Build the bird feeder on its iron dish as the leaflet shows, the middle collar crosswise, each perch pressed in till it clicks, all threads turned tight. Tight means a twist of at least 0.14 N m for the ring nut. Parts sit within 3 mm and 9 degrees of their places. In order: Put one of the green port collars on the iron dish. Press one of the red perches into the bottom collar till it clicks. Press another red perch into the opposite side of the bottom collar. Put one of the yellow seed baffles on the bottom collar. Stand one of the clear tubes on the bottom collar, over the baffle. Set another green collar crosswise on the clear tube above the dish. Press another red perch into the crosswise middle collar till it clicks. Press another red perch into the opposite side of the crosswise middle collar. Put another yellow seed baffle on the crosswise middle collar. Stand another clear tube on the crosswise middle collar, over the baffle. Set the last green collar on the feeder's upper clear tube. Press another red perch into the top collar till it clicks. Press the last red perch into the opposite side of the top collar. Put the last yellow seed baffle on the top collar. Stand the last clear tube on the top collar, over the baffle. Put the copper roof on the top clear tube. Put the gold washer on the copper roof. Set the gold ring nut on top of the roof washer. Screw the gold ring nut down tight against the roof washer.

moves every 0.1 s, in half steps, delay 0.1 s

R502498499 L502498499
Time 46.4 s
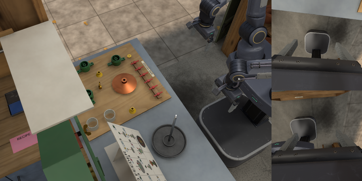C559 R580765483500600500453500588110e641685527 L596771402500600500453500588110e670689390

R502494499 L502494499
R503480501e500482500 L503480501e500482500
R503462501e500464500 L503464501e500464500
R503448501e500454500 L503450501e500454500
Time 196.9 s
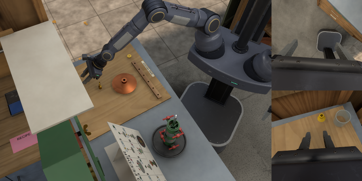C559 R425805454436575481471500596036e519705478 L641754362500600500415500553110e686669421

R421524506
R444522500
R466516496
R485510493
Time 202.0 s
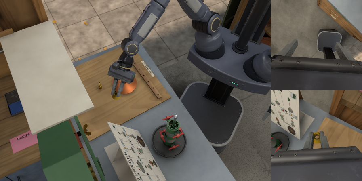C559 R477768407471574439410500543018e537681490 L642754362500600500415500553110e686669421

R594448449500488500500e558466482
R593448447500490500500e554472486
R590452449500490500500
R590450449500490500500
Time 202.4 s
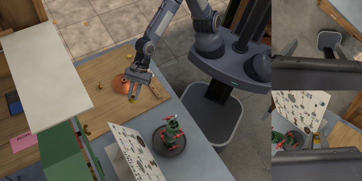C559 R496758396476574437406500535018e549674487 L642754362500600500415500553110e686669421

R592450450500490500500
R592450450500490500500
R594450449500490500500
R594458449500490500500
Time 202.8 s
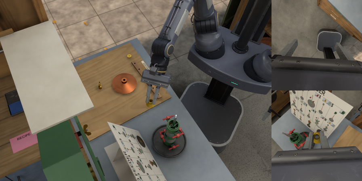C559 R515748386481574436404500528018e559670486 L642754362500600500415500553110e686669421

R590470451500492500500
R581486454
R569500461
R548506475
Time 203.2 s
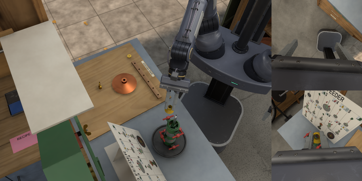C559 R533743375484575435403500524018e567668482 L642754362500600500415500553110e686669421

R529504487
R513502495
hold
hold
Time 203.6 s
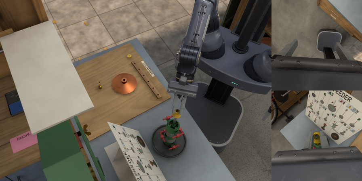C559 R539744372484575435403500524018e571668478 L642754362500600500415500553110e686669421

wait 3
R500500504
R498500507
hold
hold
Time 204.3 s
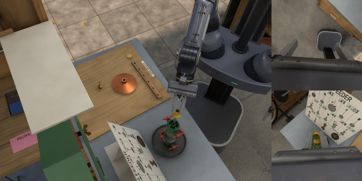C559 R539744373484574435403500524018e571668479 L642754362500600500415500553110e686669421

hold
R501508502
R503518501499498498500
R503526501
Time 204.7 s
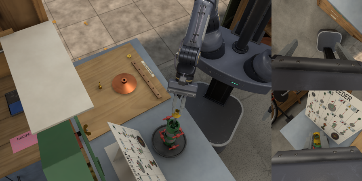C559 R539745373484575435403500524018e571668479 L642754362500600500415500553110e686669421

R501530502
R501532502
R501534504
R501536502
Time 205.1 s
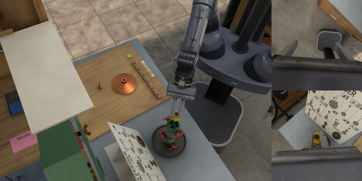C559 R539752372485574435403501523018e569670476 L642754362500600500415500553110e686669421

R501542502
R499554503
R501562502
R501554502
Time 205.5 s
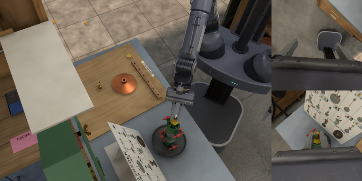C559 R539762373485575435403501523018e567672472 L642754362500600500415500553110e686669421

R501540502
R499526503
R501520502500500500514
R501510502
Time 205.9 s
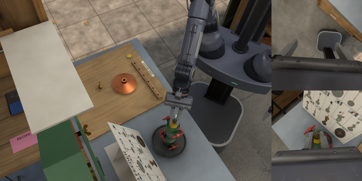C559 R539771372485575435403501523018e564675468 L642754362500600500415500553110e686669421

hold
hold
hold
hold
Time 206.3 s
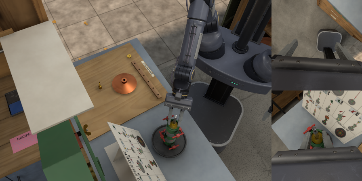C559 R539772372485575435403501523032e563675467 L642754362500600500415500553110e686669421

L501498502
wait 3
R504492516
R508486531
R512476553
R511474569500502500540
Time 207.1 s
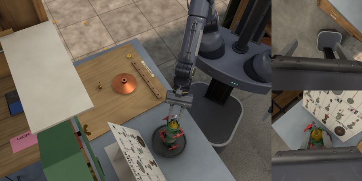C559 R540770376485574435403501523032e564674470 L642754362500600500415500553110e686669421

R492482574500508500540
R467498570502512499540
R439512564502518499540
R417522564500524500537
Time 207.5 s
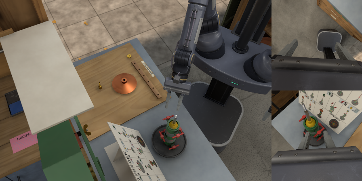C559 R536767391481575436404501529046e565669481 L642754362500600500415500553110e686669421

R408526563500526500500
R405530566502526499500
R403530567502526499500
R403528567501528502500
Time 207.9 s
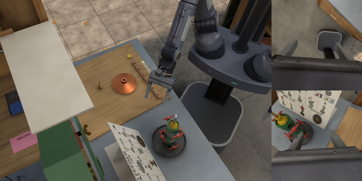C559 R517773404470575441411501546076e559670485 L642754362500600500415500553110e686669421

R405526566501528502500
R405528566500528500500
R407528565500526500500
R407528565502526499500
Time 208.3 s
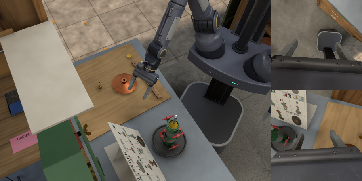C559 R497779417459575448422501563076e551673486 L642754362500600500415500553110e686669421

R405528566502526499500
R406528568500526500500
R406528568500528500500
R406528568500528500500
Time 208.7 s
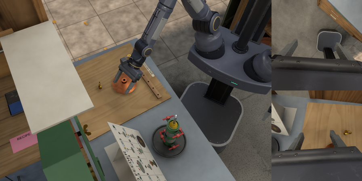C559 R477786430451576457435501576076e542678488 L642754362500600500415500553110e686669421

R409528564500526500500
R408528567500528500500
R408528567500528500500
R408526567503526501500
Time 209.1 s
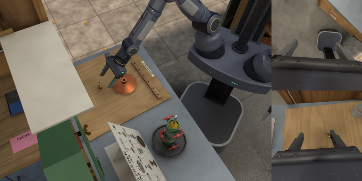C559 R457792444444576468452501588076e533685488 L642754362500600500415500553110e686669421

R408528569502526499500
R408528567500526500500
R408528569500528500500
R412526566501526502500
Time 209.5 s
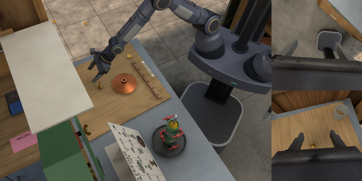C559 R437798458439577480469501595076e525694486 L641754362500600500415500553110e686669421

R413524563501526502500
R416526562500526500500
R425526550500520500500
R441528535500514500500
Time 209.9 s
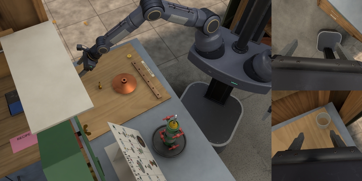C559 R418804471437577492487500599076e516707483 L641754362500600500415500553110e686669421

R462522519
R479518508501504502500
R493508503
hold
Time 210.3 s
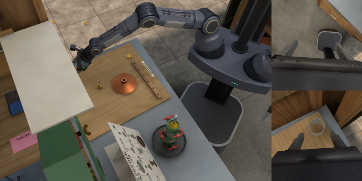C559 R411809474436577495493500600076e512717482 L641754362500600500415500553110e686669421

hold
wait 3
R504496499
R504494499
Re503500490
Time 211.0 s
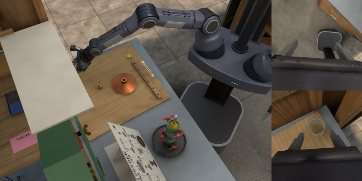C559 R411809474436577495492500600076e512718482 L641754362500600500415500553110e686669421

R503498501
hold
hold
R496504501
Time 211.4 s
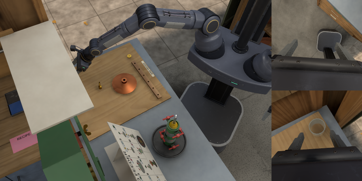C559 R411809473436577495492500600076e512718481 L641754362500600500415500553110e686669421

R490514502
R481526501
R475532501
R472534500
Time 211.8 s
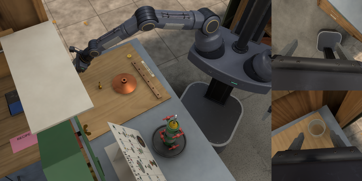C559 R408812474436577495493500600076e510722481 L641754362500600500415500553110e686669421

R474532499
R480522499
R487514501500500500460
R494504500500500500460
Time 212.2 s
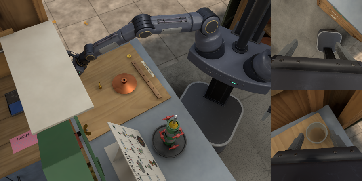C559 R403819473436577495493500600076e507733481 L641754362500600500415500553110e686669421

R498502501500500500460
R501498502500500500460
R503498501500500500460
R503498501500500500490
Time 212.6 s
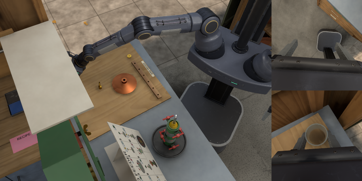C559 R401820473436577495493500600057e507736482 L641754362500600500415500553110e686669421

R503498501500500500490
R503498501500500500490
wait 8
R503484501
R504468500
R512442493499496503500
R525428482500490500500
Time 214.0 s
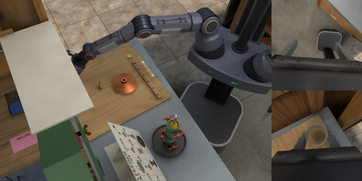C559 R402817473436577495492500600056e507734482 L641754362500600500415500553110e686669421

R546428463500482500500
R567442451500476500500
R580448440500470500500
R583450436500466500500
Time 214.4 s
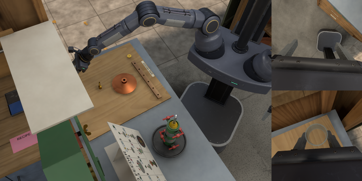C559 R412803465437577486479500598056e512716483 L641754362500600500415500553110e686669421

R588450433500466500500
R588450434499466498500
R588450433499466498500
R587452435500466500500
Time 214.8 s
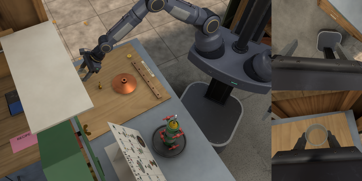C559 R430793452443577472456500590056e519700489 L641754362500600500415500553110e686669421

R588452434500466500500
R590450434499464498500
R587452437499466498500
R587452437500466500500
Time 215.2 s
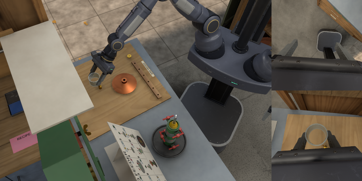C559 R448784438452577458435500576056e527690495 L642754362500600500415500553110e686669421

R587452437500466500500
R588450434498466501500
R591450436497466499500
R589452436499466498500
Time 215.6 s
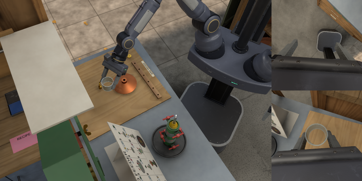C559 R466774424463576448419500558056e533683498 L642754362500600500415500553110e686669421

R591450436500466500500
R590452438500466500500
R590452438500466500500
R592452437500466500500
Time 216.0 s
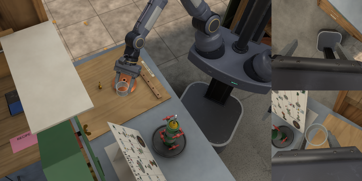C559 R485764411477577440407500536056e539679500 L642754362500600500415500553110e686669421

R588452439500468500500
R590450438499466498500
R589450441499466498500
R589452441500466500500
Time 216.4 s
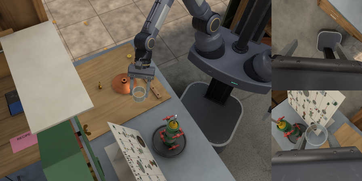C559 R504754398492577436401500513056e542676499 L642754362500600500415500553110e686669421

R589454441498468501500
R591454440498468501500
R589464441500474500500
R589478441500480500500
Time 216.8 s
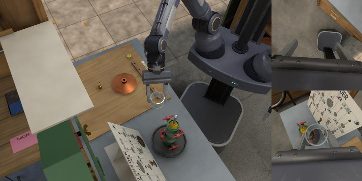C559 R522745385507577436401500490056e543676495 L642754362500600500415500553110e686669421

R578494447499488498500
R564502459
R543506473498498501500
R526504484
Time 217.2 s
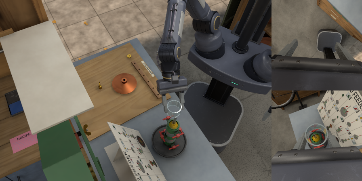C559 R537744375512577437402501482056e544677487 L642754362500600500415500553110e686669421

R511502494500500500500
hold
hold
R501498504
R503500503
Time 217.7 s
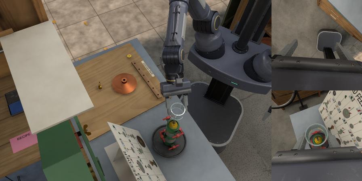C559 R539745373512577437402500482056e545677484 L642754362500600500415500553110e686669421

R501508502
R501520502
R501530502
R501536504
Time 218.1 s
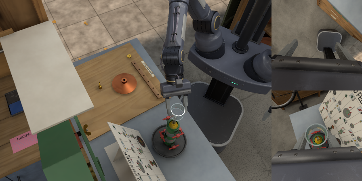C559 R540747373512577437402500482056e544677484 L642754362500600500415500553110e686669421

R501552504
R501564502
R501574502
R499570503
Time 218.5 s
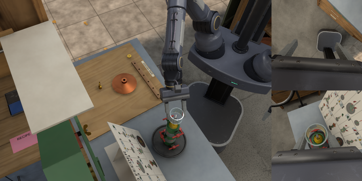C559 R540757373512577437402500482056e542680481 L642754362500600500415500553110e686669421

R501556504
R501538504
R501524502
R501518502501500502516
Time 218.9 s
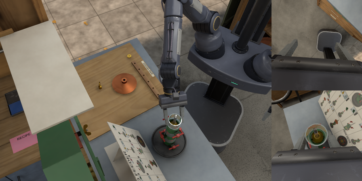C559 R540770373512577437402500482056e538684477 L642754362500600500415500553110e686669421

R501510502
R503502501500500500500
hold
hold
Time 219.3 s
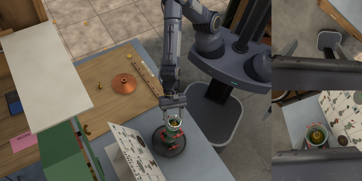C559 R540772373511577437402500482060e538685476 L642754362500600500415500553110e686669421

hold
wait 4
R499498503
hold
hold
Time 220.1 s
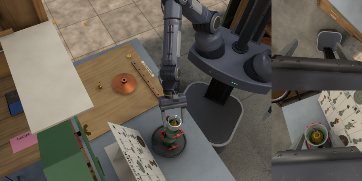C559 R539772373512577437402500482072e538685476 L642754362500600500415500553110e686669421

hold
R499492513
R496486529
R492478557
R485476578500502500476
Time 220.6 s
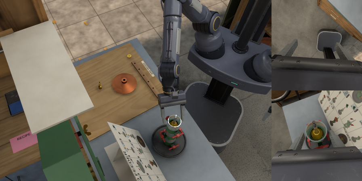C559 R539771377512577437402500482072e538684479 L642754362500600500415500553110e686669421

R476484595502508499500
R465500599504514499500
R451520598504524500500
R446534589504532500500
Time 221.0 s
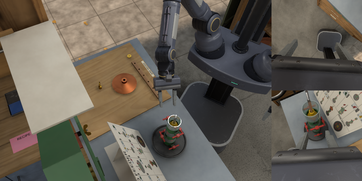C559 R532769396507578437401500490048e540678495 L642754362500600500415500553110e686669421

R442542588506536500500
R440544591506536500500
R440544591506536500500
R442542588506536500500
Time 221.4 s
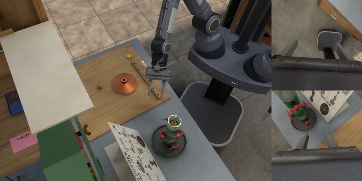C559 R520778415491580441401500515048e542676502 L642754362500600500415500553110e686669421

R440542591508538499500
R442542590506538498500
R444542590506536498500
R442546595506538498500
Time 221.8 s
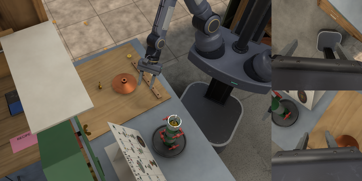C559 R508787433477583448409501541048e543676505 L642754362500600500415500553110e686669421

R443544592506538498500
R444542590505536496500
R445540587505534496500
R449538581505532496500
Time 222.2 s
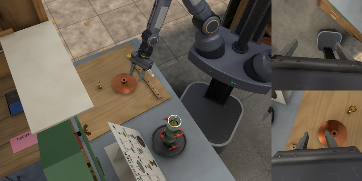C559 R496796451467585459423501563048e539678507 L642754362500600500415500553110e686669421

R459538562504526499500
R468536540502518499500
R477530519502510499500
R485522506
